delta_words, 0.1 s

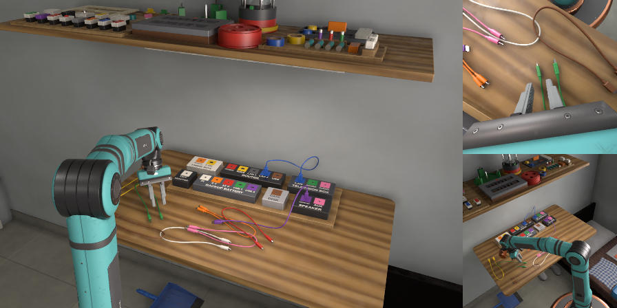R -252 817 1141, 12 94 -32, -93 0 -36, 26. Base. Camera 864, 0 48 88, 100 -1 0

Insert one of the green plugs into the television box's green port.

R right 6 down 17 near 15 tipaway 5 tipleft 2 B500500500
